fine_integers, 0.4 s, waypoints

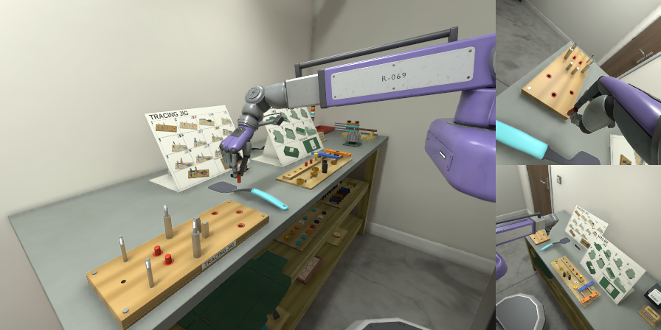R 606 93 111, 0 -1 -100, 25 97 -1, 0, tips 16 40 121, 16 62 122, 7 33 77, -8 29 69, -17 31 61. Base. Camera 282 664 358, 43 -84 -32, -89 -46 -1
60605,9319,11071,-3950,-31141,186,0,1556,3954,12123,1607,6241,12200,684,3292,7673,-819,2880,6909,-1730,3094,6101,0,0,0

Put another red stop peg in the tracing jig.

62899,18272,8520,-1249,-31402,67,0,1539,4459,11965,1672,5758,12098,684,3257,7607,-829,2876,6786,-1650,3103,6204,6,6,1
